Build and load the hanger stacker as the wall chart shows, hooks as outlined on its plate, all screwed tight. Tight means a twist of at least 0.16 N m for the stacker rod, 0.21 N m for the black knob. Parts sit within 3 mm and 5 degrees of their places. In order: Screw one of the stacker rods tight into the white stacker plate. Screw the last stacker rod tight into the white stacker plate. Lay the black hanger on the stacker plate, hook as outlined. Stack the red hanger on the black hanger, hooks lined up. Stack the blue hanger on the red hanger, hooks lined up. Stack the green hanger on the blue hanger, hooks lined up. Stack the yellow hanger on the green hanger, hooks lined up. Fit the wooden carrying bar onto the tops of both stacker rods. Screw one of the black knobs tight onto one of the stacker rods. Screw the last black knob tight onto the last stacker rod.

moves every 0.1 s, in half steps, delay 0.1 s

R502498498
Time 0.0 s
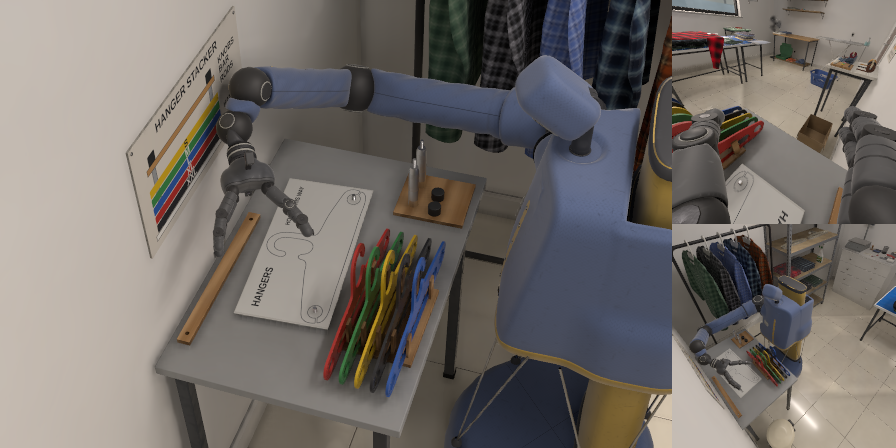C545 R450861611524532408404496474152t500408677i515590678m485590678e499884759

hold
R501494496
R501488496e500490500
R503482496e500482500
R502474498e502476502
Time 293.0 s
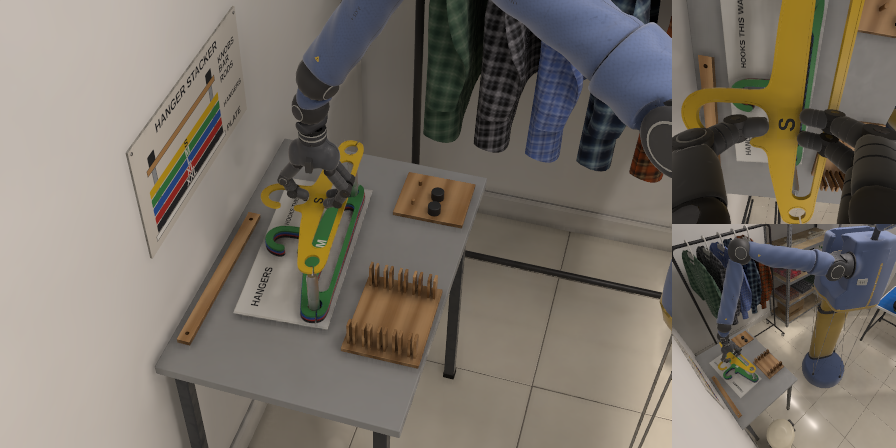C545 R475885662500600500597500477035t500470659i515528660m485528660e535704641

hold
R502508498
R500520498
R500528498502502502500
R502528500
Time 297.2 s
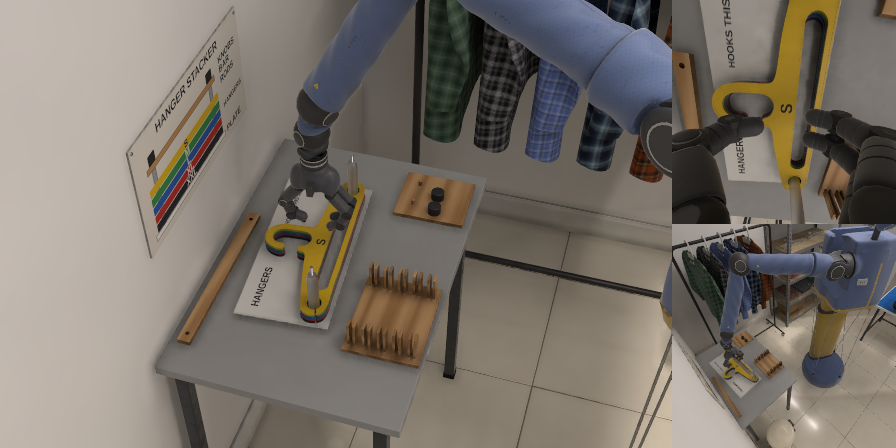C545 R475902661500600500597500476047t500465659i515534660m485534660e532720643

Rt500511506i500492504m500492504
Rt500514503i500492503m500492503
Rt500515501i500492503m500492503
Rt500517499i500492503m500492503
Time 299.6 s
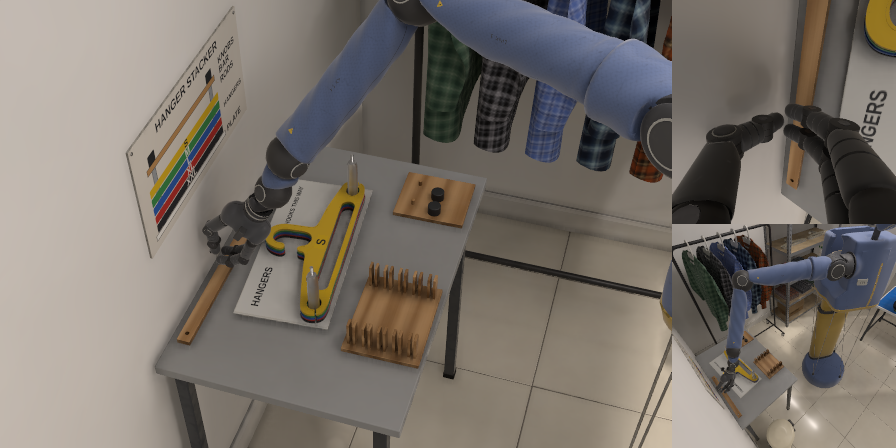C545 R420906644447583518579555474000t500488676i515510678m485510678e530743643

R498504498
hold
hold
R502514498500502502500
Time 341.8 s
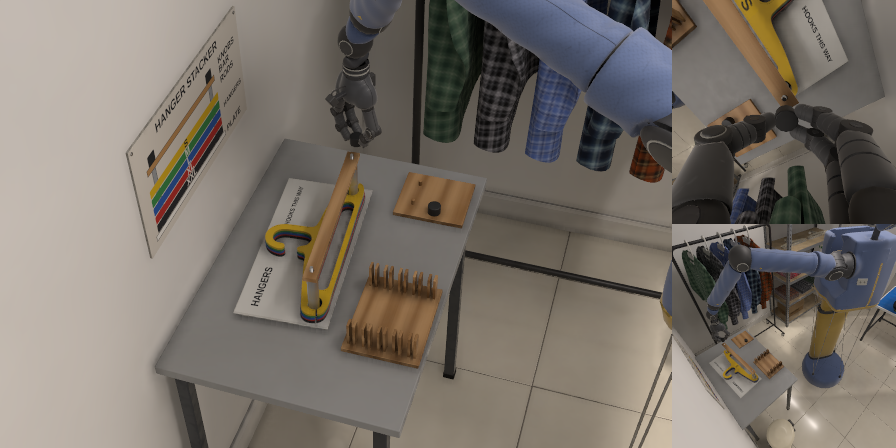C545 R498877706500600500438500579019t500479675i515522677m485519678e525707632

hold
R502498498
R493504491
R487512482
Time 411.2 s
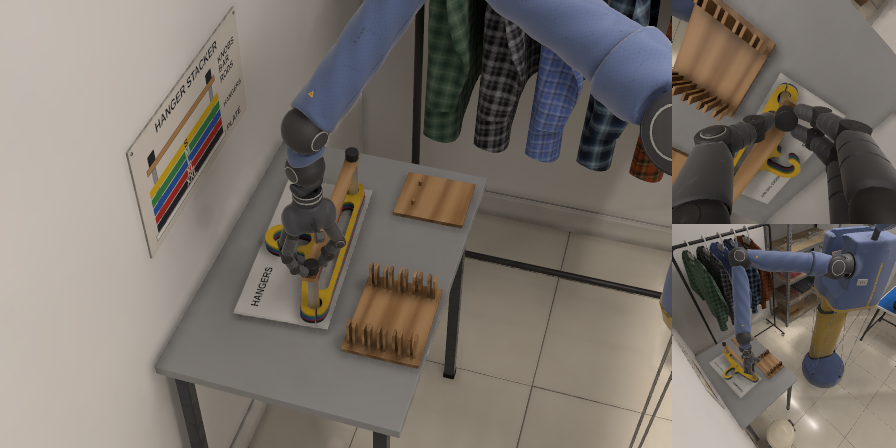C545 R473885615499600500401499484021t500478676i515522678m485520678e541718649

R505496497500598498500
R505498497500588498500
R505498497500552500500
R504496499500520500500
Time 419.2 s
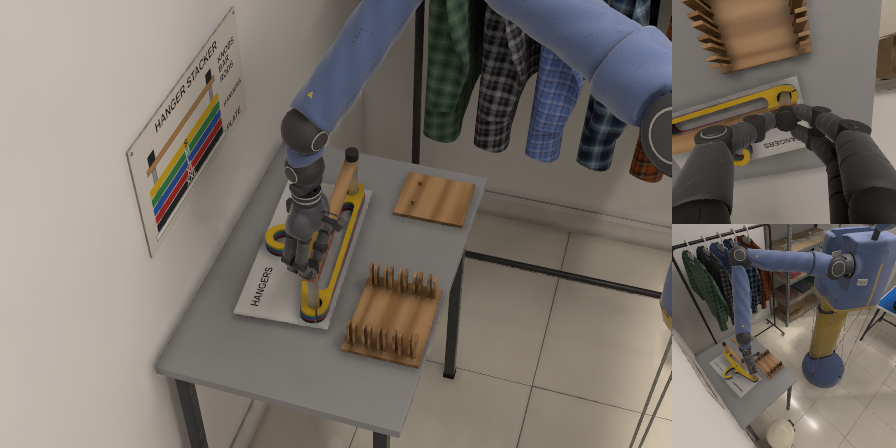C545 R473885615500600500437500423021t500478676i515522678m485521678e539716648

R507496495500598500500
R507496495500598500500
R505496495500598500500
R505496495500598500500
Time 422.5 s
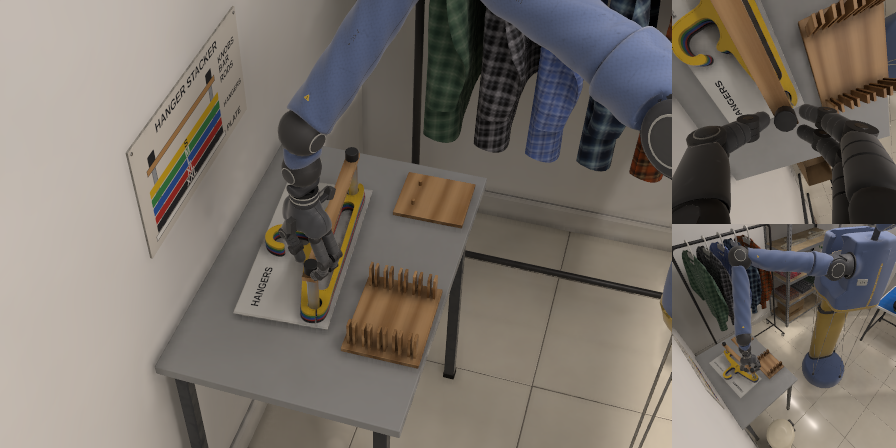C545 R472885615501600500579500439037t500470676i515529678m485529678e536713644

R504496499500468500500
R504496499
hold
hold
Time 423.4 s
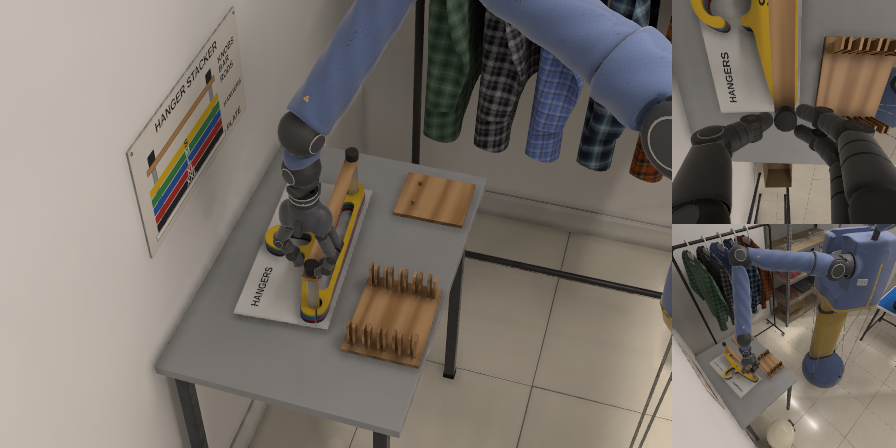C545 R472885615501600500594500467027t500475676i515524678m485525678e535713643

R502496500500504500500t500499500i500501500m500495500
R502498500500512502500t500506498i500495498m500496498
R504498501500524502500t500516493i500487495m500488495
R504496501500546500500t500524490i500481493m500483493
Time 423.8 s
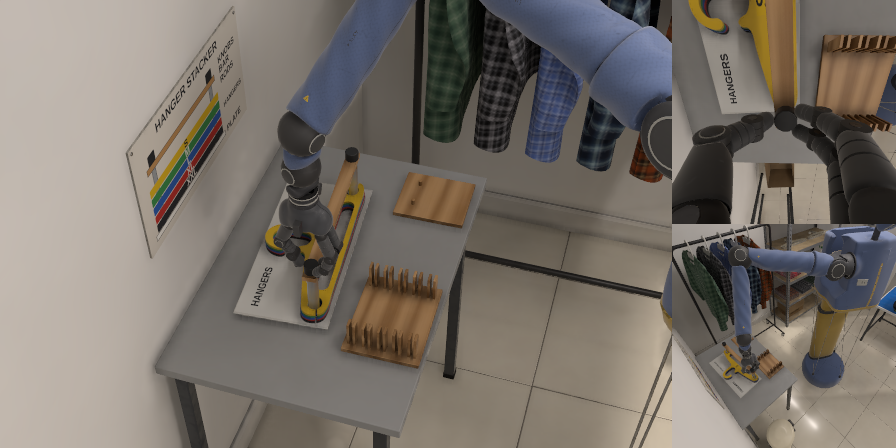C545 R472885615500600500593500463024t500476676i515523678m485522678e535713643

R504496501500572500500t500518493i500486495m500486495
R504496501500588500500t500519493i500485495m500485495
R506496501500594500500t500521491i500483494m500483494
R506496501500594500500t500524489i500481493m500481493
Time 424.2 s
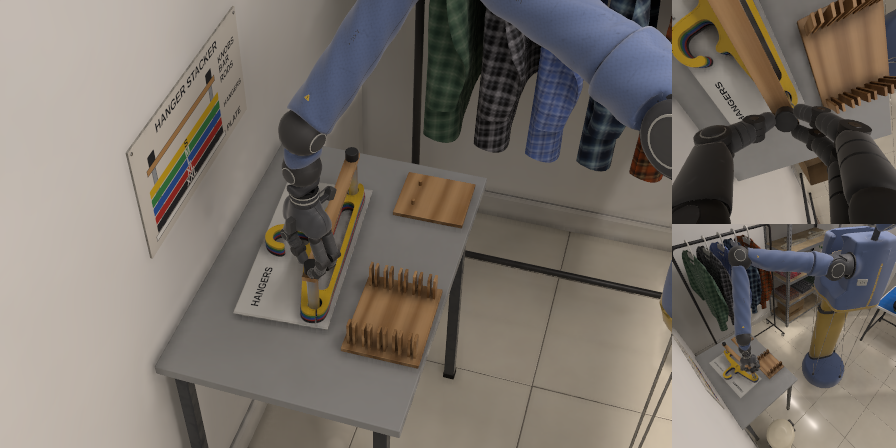C545 R472885615500600500566500425021t500478676i515521677m485521677e536714645

R504496501502594500500t500525488i500480492m500480492
R506496501502594500500t500525489
R506496501500592500500
R506496501500584500500
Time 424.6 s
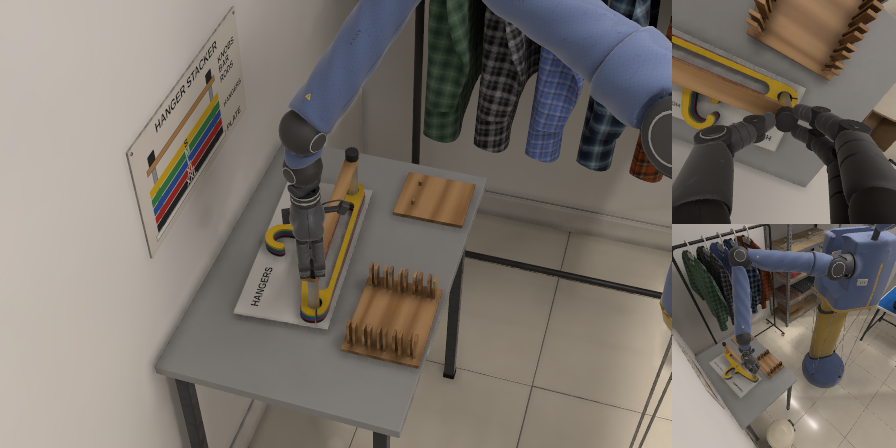C545 R472885615500600500502500400020t500478675i515520677m485521677e538715646

R506496501500568500500
R504496499502556500500
R504496499502554500500
R504496499500554500500
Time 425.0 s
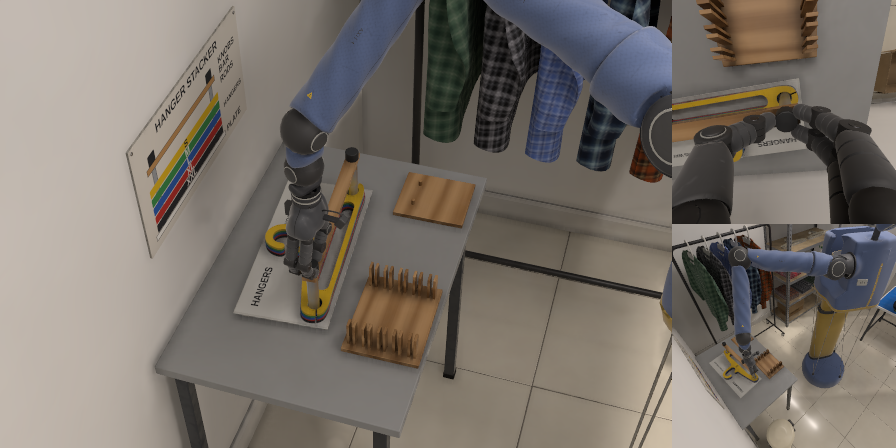C545 R473885615500600500451500413020t500478675i515520677m485521677e539716647

R504496499500554500500
R504494499500540500500
hold
R504496501
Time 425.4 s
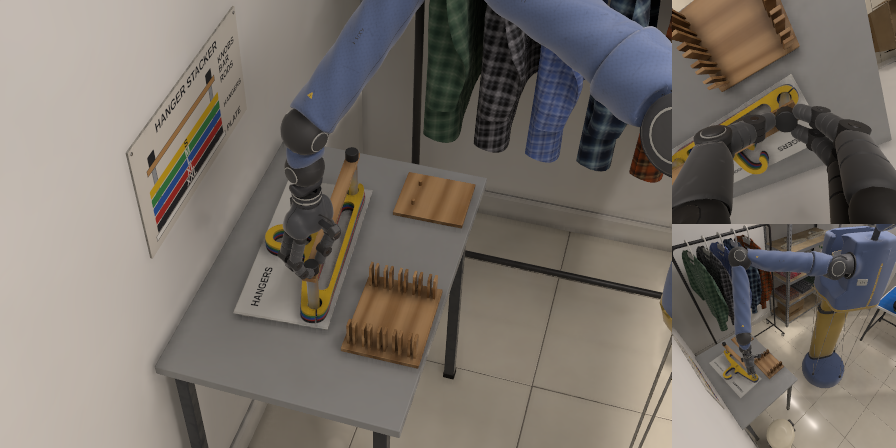C545 R473885615500600499423500436020t500478675i515520677m485521677e539716648

hold
hold
R504496501502518500500
R504496499502540500500
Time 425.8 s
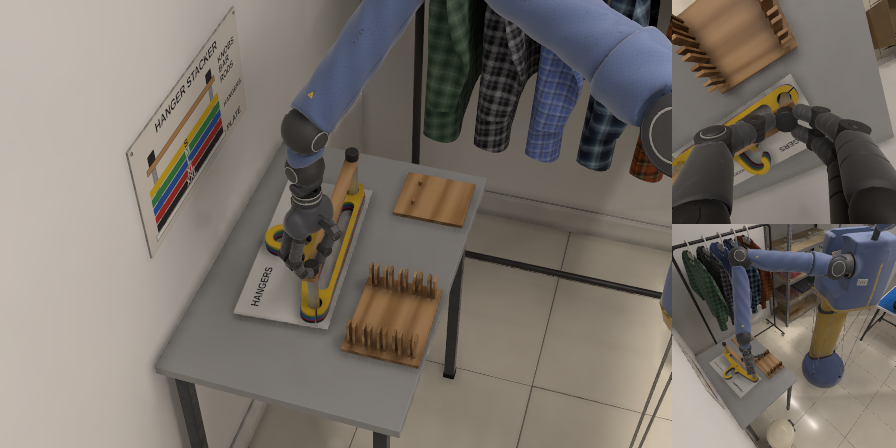C545 R473885615500600499422500438020t500478675i515520677m485521677e539716648

R504494499500540500500
R504494501500522500500
R504496501
hold
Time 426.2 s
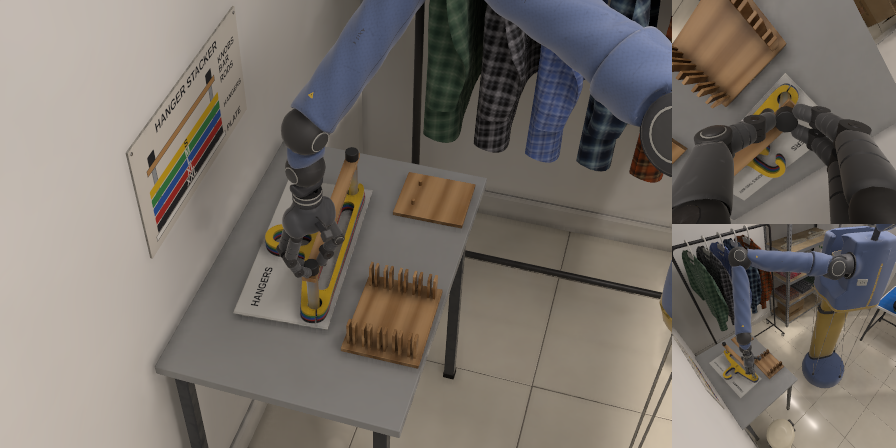C545 R473885615500600500410500456020t500479675i515520677m485521677e540717648

Rt500523489i500482493
Rt500511496i500491497m500490497
R504494501t500499500i500500501m500500501
Rt500498500i500501500m500501500
Rt500497500i500502500m500502500
Rt500497500i500503499m500503499
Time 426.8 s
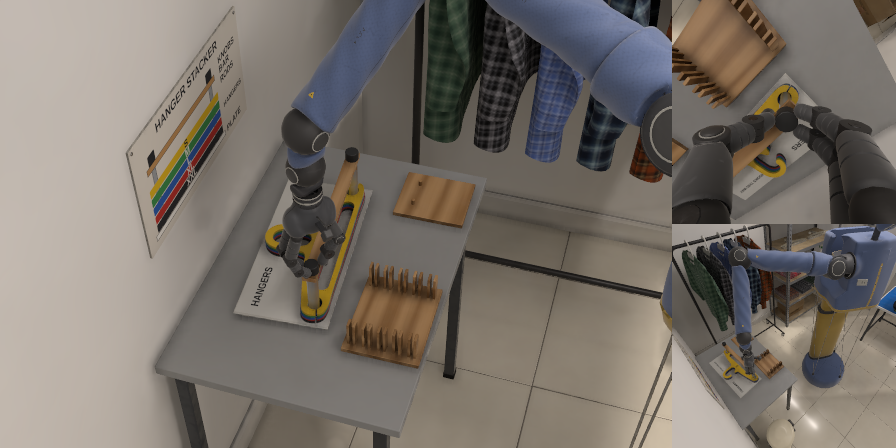C545 R473885615500600500410500456024t500476676i515522678m485524678e540717648

Rt500492500i500509499m500508499
Rt500483501i500520500m500518500
Rt500477501i500527500m500523500
Rt500481500i500519500m500518500
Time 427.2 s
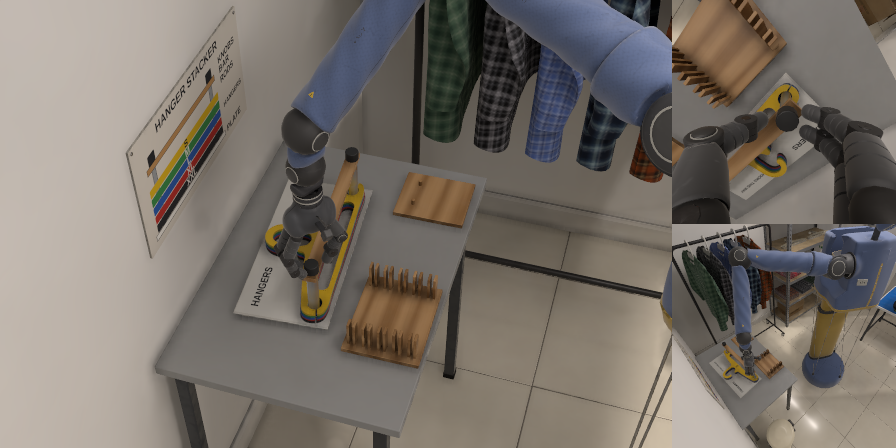C545 R473885615500600500410500457051t500464676i515537678m485537678e540717648

Rt500489500i500509500m500510500
Rt500495500
hold
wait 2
R504480499
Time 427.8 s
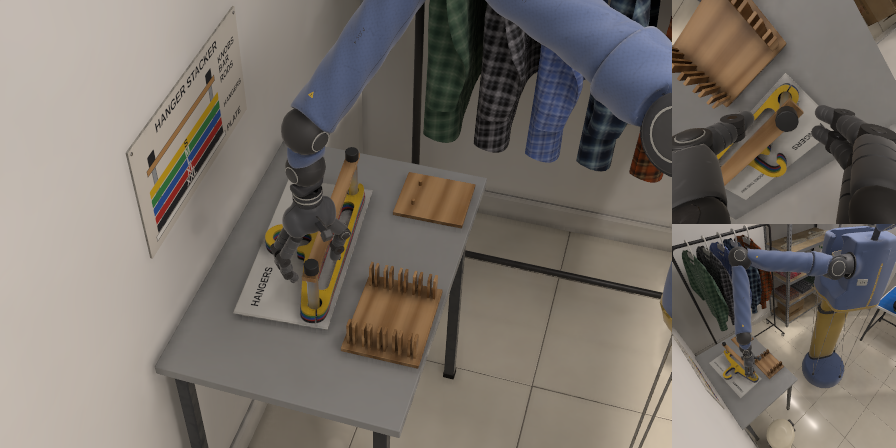C545 R473885615500600500410500456080t500448677i515550678m485550678e540717648

R504456499e511486506
R519438493505500509500e529460512
R543436480511500522500
R561442471517500533500
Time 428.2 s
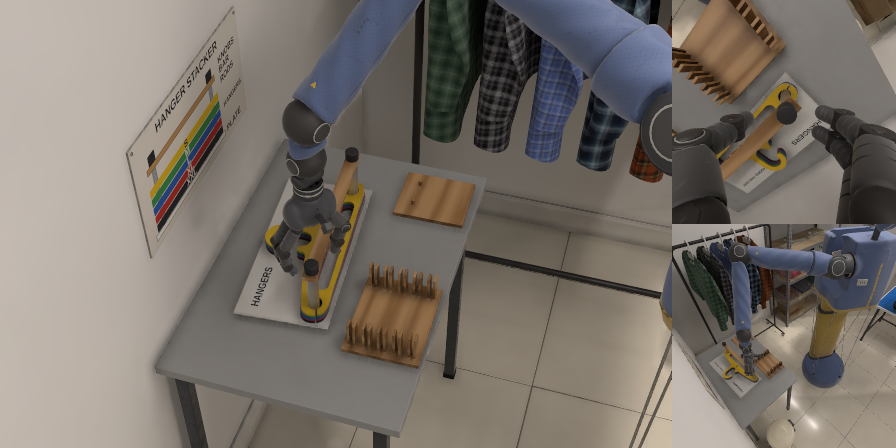C545 R474878614497600501410498457080t500448677i515550678m485550678e543711650

R568454466518500539500
R570462464518498541500
R568466466518500539500
R557470472517500533500
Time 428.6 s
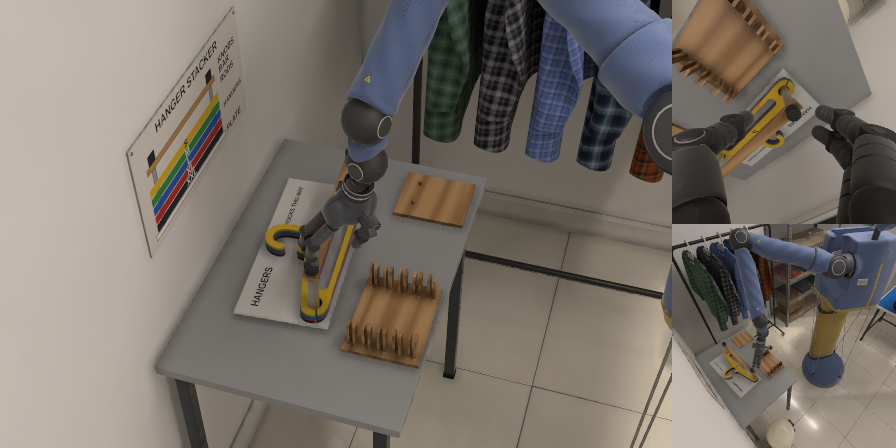C545 R487867608471595514413480455080t500448677i515550678m485550678e551698651

R543476480513500524500
R528486488508500515500
R513494494
hold
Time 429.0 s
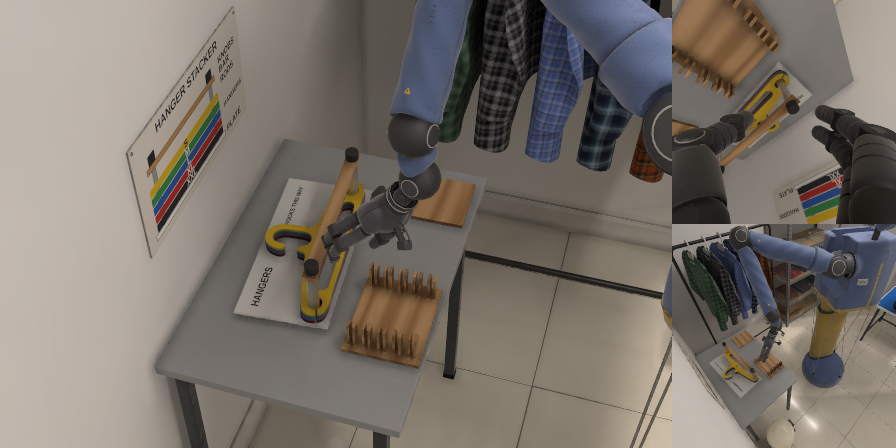C545 R496862604453586522418468452080t500448677i515550678m485550678e551697651

hold
hold
hold
hold
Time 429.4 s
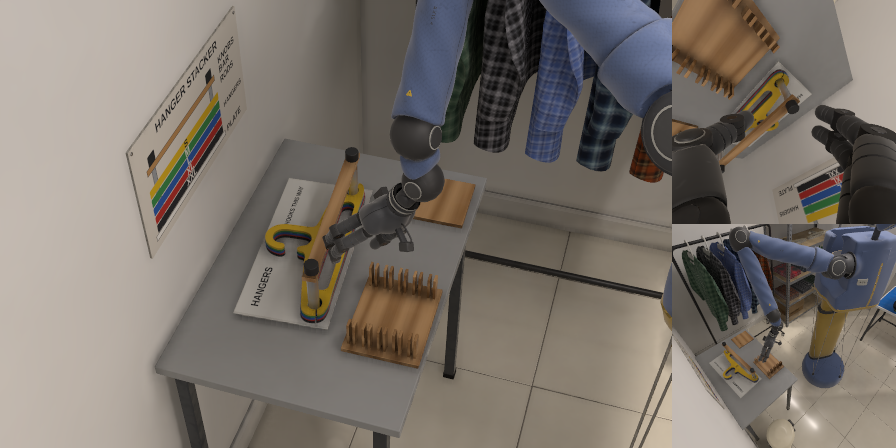C545 R496863604453585523418468452080t500448677i515550678m485550678e551698651

hold
hold
hold
hold
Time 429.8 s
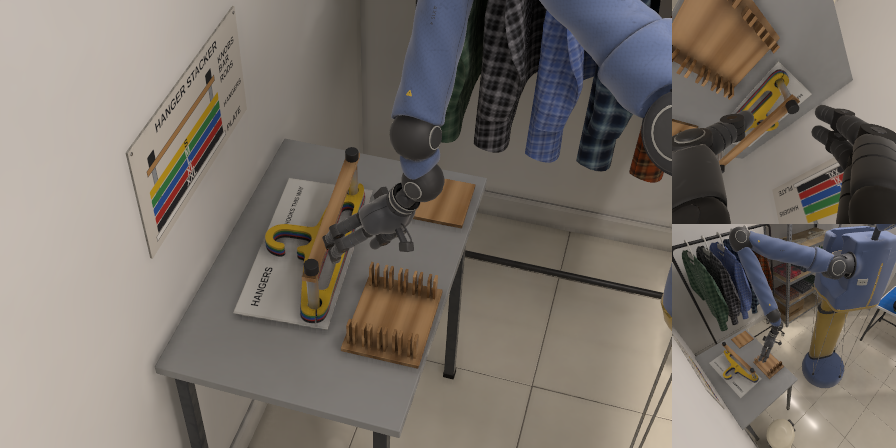C545 R496863604453585523418468452080t500448677i515550678m485550678e551698651

hold
hold
hold
hold
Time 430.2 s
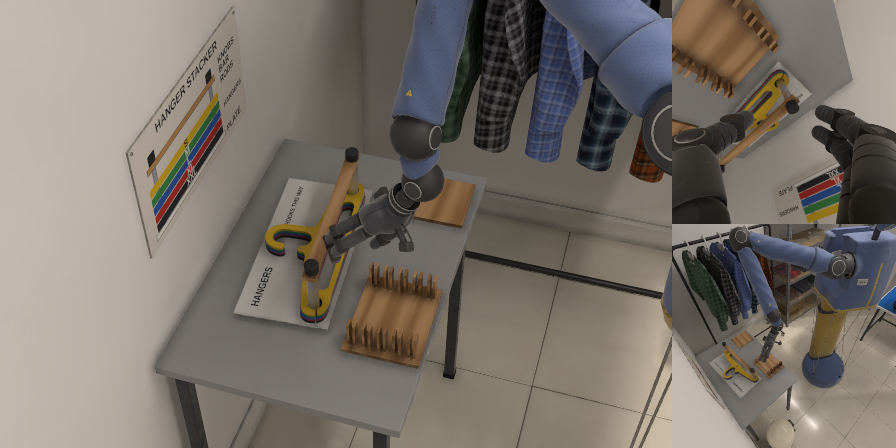C545 R496863604453585523418468452080t500448677i515550678m485550678e551698651

done
